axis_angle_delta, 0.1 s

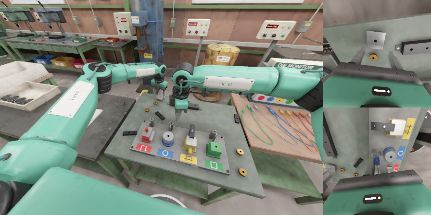R 502 29 170, 0 0 -100, -97 -24 0, 15. L 779 195 59, -1 -1 -100, -29 -96 1, 71. Base. Camera 138 20 559, 70 17 -69, 24 -97 0

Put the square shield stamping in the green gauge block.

right position: -4.6 2.0 -0.2; rotation: -0.03 0.11 0.99 5.0; gripper: 0.0
left position: 2.4 0.2 -0.5; rotation: 0.03 -0.12 0.99 3.5
base: 0.0 0.0 0.0
